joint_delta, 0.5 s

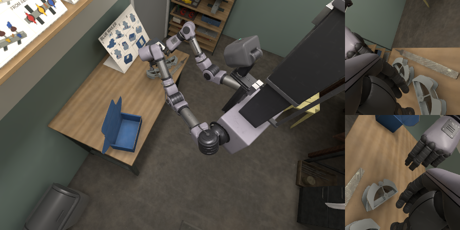R joints 68 -8 61 33 -105 -73, 695 -91 987, 29 1 -96, -1 100 1, 24, tips 15 27 125, 22 66 126, 5 67 125, -11 40 66, -27 37 60. L joints 64 -13 68 26 -111 -78, 671 71 987, 34 6 -94, 10 99 10, 24, tips 15 -27 125, 22 -66 125, 5 -67 126, -11 -40 66, -27 -38 60. Torso joints 316. Base. Camera 26 572 1940, 26 -34 -90, -64 -76 10

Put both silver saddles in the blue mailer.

R501500498498499499501t500500500i500500500m500500500r500500499l500500500 L499500502501501500501t500500500i500499500r500500500l500499500 B507497476
